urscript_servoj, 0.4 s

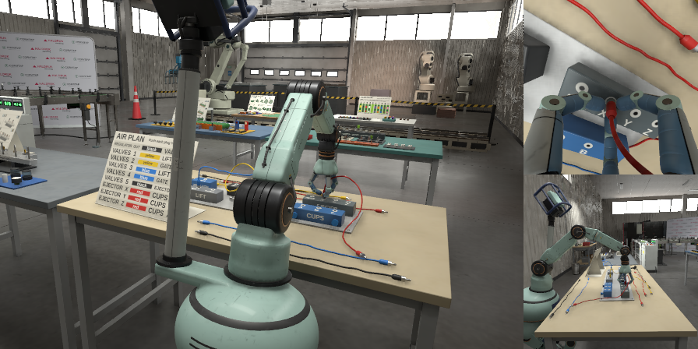R joints -1 34 76 -1 60 92, 570 10 63, 0 -1 -100, -1 -100 1, 19, tips 0 -17 131, 16 9 131, -16 8 132. Torso joints 218. Base. Camera -810 -337 510, 88 40 -25, 42 -91 3
servoj([-0.0214, 0.5947, 1.3228, -0.0135, 1.0499, 1.6052])
rq_move(221)
set_thumb([0.000, -0.017, 0.131])
set_index([0.016, 0.009, 0.131])
set_middle([-0.016, 0.008, 0.132])
set_torso([0.218])
set_base([0.000, 0.000, 0.0000])

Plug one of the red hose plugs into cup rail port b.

servoj([-0.0217, 0.5446, 1.2689, -0.0128, 1.1537, 1.6040])
rq_move(196)
set_thumb([0.000, -0.024, 0.133])
set_index([0.021, 0.012, 0.133])
set_middle([-0.022, 0.012, 0.133])
set_base([0.000, 0.000, -0.0001])
